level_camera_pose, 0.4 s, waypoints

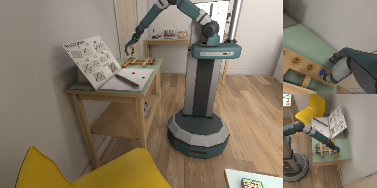R -127 309 1437, 0 100 0, -88 0 48, 31, tips 15 24 124, 21 70 125, 4 69 125. Base. Camera 1174, -3 46 89, 100 7 0
R468577609500600500412500548031t500500500i500500500m500500500 B500500500

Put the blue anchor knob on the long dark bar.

R469584609500600500412500548031
